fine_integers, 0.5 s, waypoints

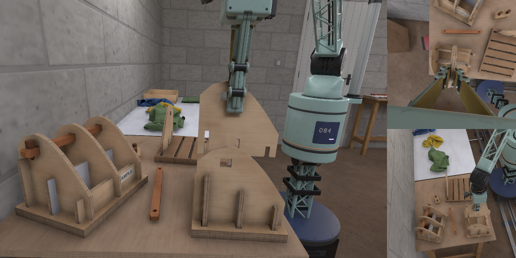R 743 -622 258, -1 0 -100, -100 6 1, 8. Camera 1235 -729 338, -96 4 -28, 3 100 4
74338,-62163,25779,21445,-22886,-41,839

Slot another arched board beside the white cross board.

74335,-62167,19389,21448,-22891,-37,0
